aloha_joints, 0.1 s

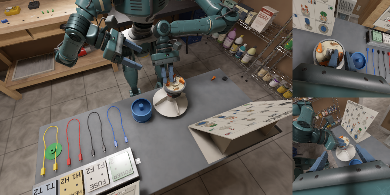R joints 28 45 -6 126 -88 82 -21, 408 -151 352, 27 78 -56, 94 -33 0, 88. L joints 73 13 -88 112 -147 94 94, 454 -35 224, 64 -8 -76, -4 -100 7, 21. Torso joints 440. Base. Camera 792 -253 676, -53 17 -83, 35 94 -3
[1.275, 0.229, -1.540, 1.955, -2.558, 1.640, 1.642, 0.19, 0.481, 0.783, -0.109, 2.198, -1.535, 1.434, -0.373, 0.80, 0.440, 0.000, 0.000, 0.000]

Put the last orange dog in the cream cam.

[1.343, 0.274, -1.548, 2.072, -2.480, 1.690, 1.700, 0.22, 0.486, 0.782, -0.112, 2.197, -1.536, 1.435, -0.370, 0.80, 0.440, 0.000, 0.000, 0.000]
